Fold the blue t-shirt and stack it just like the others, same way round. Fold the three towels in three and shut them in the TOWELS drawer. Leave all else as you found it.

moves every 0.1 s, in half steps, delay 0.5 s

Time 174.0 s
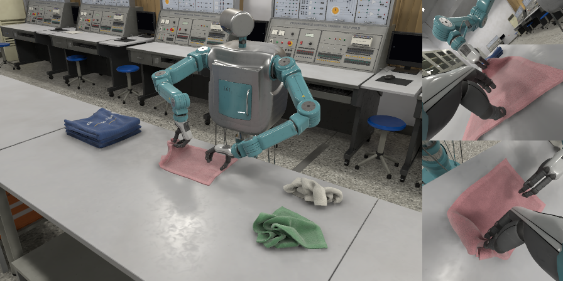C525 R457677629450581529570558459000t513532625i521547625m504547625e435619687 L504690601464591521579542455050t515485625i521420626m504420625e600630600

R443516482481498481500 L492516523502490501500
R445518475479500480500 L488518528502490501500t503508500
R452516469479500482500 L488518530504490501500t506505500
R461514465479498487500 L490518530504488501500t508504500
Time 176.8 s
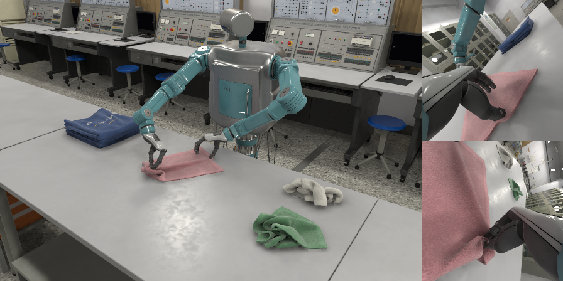C525 R438685585476591466586503449000t513533625i521548625m503549626e452623675 L490690627459591496591541505051t513486624i521420626m504420625e578613594

R517504489495500502500 L496514518503494503500t509510500
R513504492 L497514516504494501500t509510500
R516504491497500501500 L497514514502494501500t509511500
R514504490495500502500 L500514513502494501500
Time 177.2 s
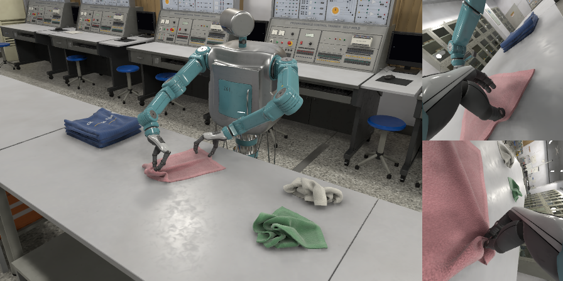C525 R443686582474589463586504449000t513533625i521548625m503549626e453625675 L488690630459591493590541511051t513486624i521420626m504420625e575614595

R513504492 L500514513504494501500
R511504493497500501500 L498514512504494501500
R509502493 L499514510t508510501
L502514507
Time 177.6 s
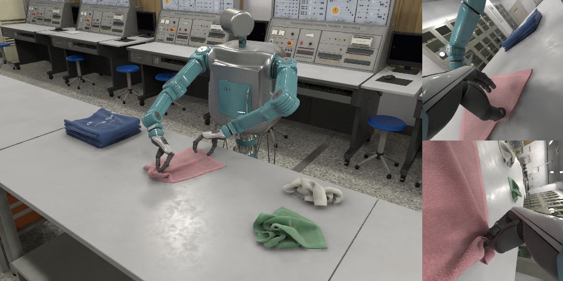C525 R446686580472588461586504448000t513533625i521548625m503549626e453626676 L487690632459591492590541515051t515486624i521420626m504420625e572616596

hold
hold
Rt506538483i496477488 Lt503505501i500501500
Rt505525490i498489494m501498496 L502512505i500500499
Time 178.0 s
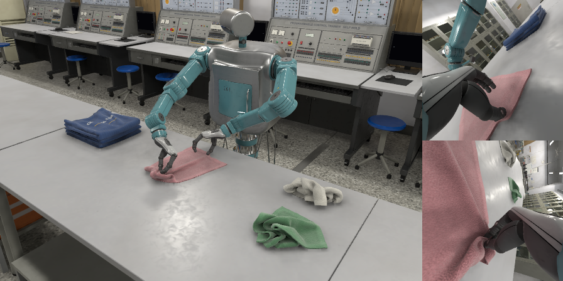C525 R449687579471587459586504448000t513533625i521548625m503549626e454627676 L487690633460591491589541518051t516486624i521420626m504420625e570617596

R498500499t502499498i500512501m501513500 L501508503
R497498501t502483500i500528501m500528500 L501504503t503506500
R499496502t503478500i501527500m501525500 L502498501t503507500
R501492503t502479500i500523499m501518499 L502492501i500500501
R501484503503504497500t501491500i500511499m501511499e482490509 L501482496
R501474504504508493500t500498500i500504500m500504500 L500474494
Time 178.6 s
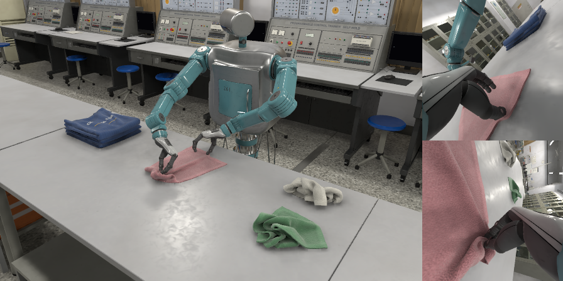C525 R449687579471587459586504448001t512534625i520549625m503551626e454627676 L487690633460591491589541518049t515484625i521421625m504420625e570617596

R499466508506510489500 L499468491t498498500e489452494
R500460513505512487500 L499466489t497496500e462420500
R495460520505520485500 L500464487t498495500e449400506
R493464525506524483500 L501464485t499497500e451404515
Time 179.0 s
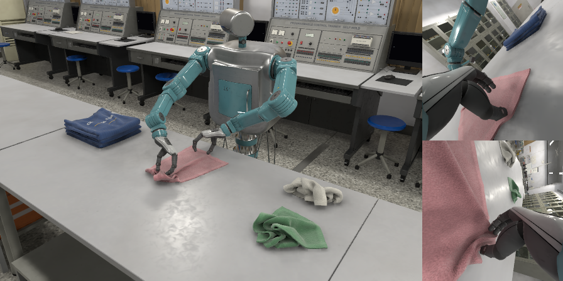C525 R449684579472587460585504447051t515513624i521579625m505579625e451627677 L487688633459591492589541519056t518491625i521420626m504420625e571616596

R494468530506524483500 L500466483e463412517
R496472530505522485500 L501468485e475428517
R494478530504518489500 L499472489e481446517
R494482523503514491500 L499478491e492458510
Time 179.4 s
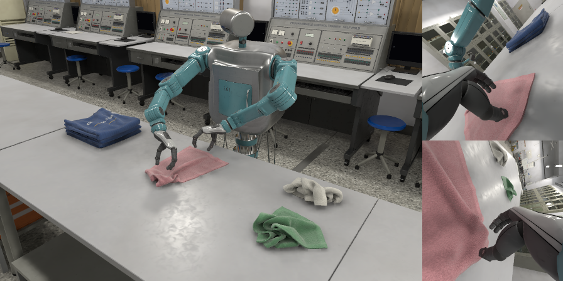C525 R448677582476591466579498439052t515513624i521580625m504580625e444624681 L487681631459591492589542519053t516488625i521420626m504420625e565602596

R497490514 L500488494e498480506
hold
hold
hold
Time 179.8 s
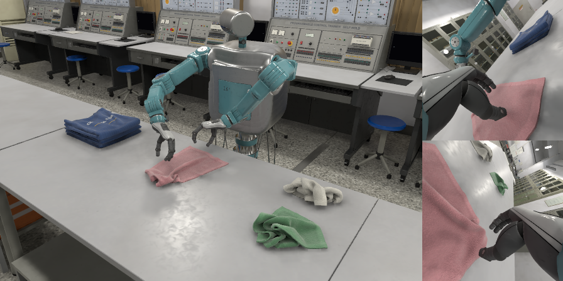C525 R447670588480594473568493427052t515513624i521580625m504580625e435623688 L487674628459591492589542519052t515487625i521420626m504420625e559586599

hold
hold
L499500504
L494498513506504502500
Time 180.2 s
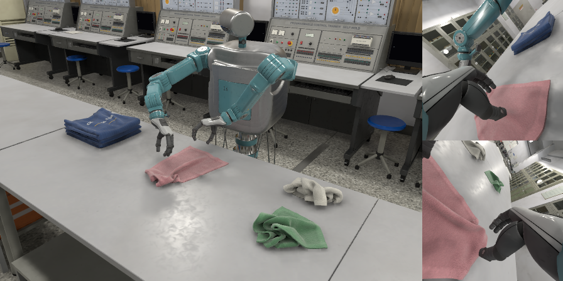C525 R447669590482595474565492425052t515513624i521580625m504580625e434623690 L487672627459591492589542519052t515487625i521420626m504420625e559584600

L486492529517508506500
L479486548526512509500
L473476567536516512500
L468464580545520516500
L470452587551524518500e522546486
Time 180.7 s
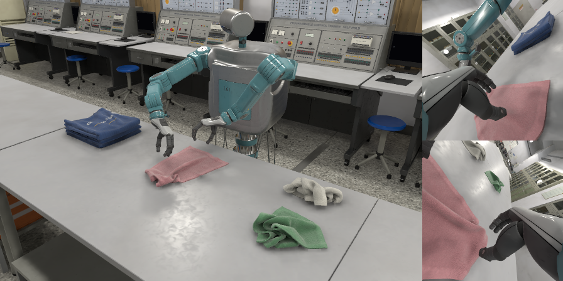C525 R447669590482595474565492425052t515513624i521580625m504580625e434623690 L486672628459591494589542518052t515487625i521420626m504420625e559584600

L476442587554528516500
L485434580554530514500
L495432564549532511500
L505438546540532505500e548564491
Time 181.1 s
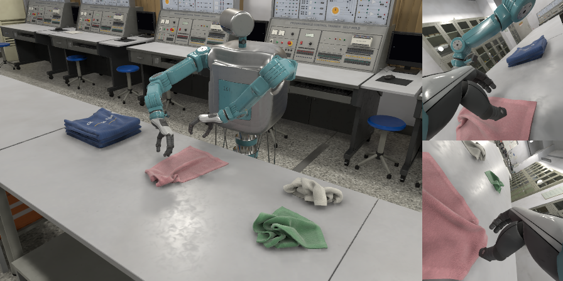C525 R447669590482595474565492425052t515513624i521580625m504580625e434623690 L480665645451583526587545520052t515487625i521420626m504420625e562590597

L516452529530530498500e548562495
L523474512518526491500e551566499
L532500500503522486500e547568504
L533524490488518481500e542564508
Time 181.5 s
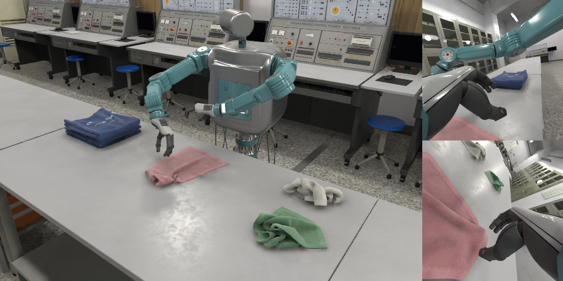C525 R447669590482595474565492425052t515513624i521580625m504580625e434623690 L477651662455562564587546517052t515487625i521420626m504420625e569601595

L534542482476512477500e536560512
L531554471466504476500e531556515
L528562455458496475500e525550515
L522562438454488474500e520546515
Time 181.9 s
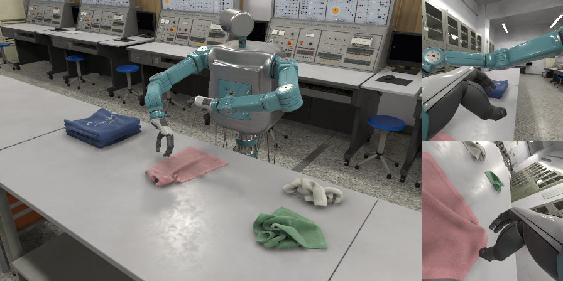C525 R447669590482595474565492425052t515513624i521580625m504580625e434623690 L483646665470558576592539506052t515487625i521420626m504420625e579614594

L518558424453478475500e518544517
L518548411455470476500e519540517
L521538402458464479500e517536519
L523528398462460481500e517532519
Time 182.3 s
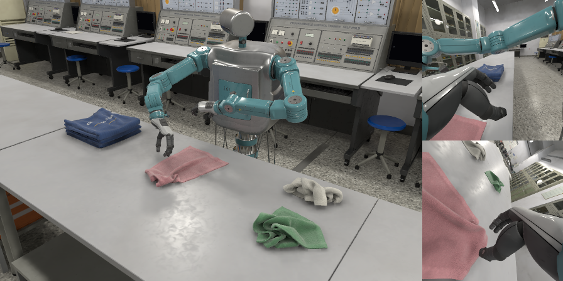C525 R447669590482595474565492425052t515513624i521580625m504580625e434623690 L490658658485578561597522496052t515487625i521420626m504420625e586626597

L525520403465458484500e513528517
L529512410469458485500e512524515
L532506420474460489500e510522514
L530500432480464491500e509518511
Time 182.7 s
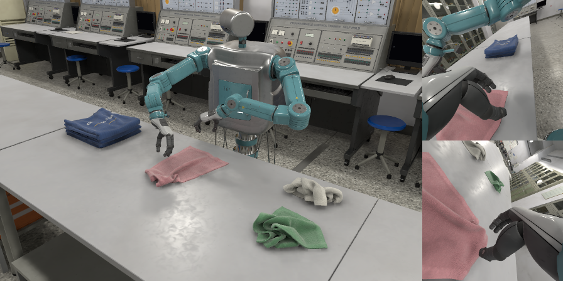C525 R447669590482595474565492425052t515513624i521580625m504580625e434623690 L495670636491596528599505516052t515487625i521420626m504420625e590634601

L524498449483472494500e506512508
L519498464489480496500e504508506
L512500479492488497500e503506503
hold
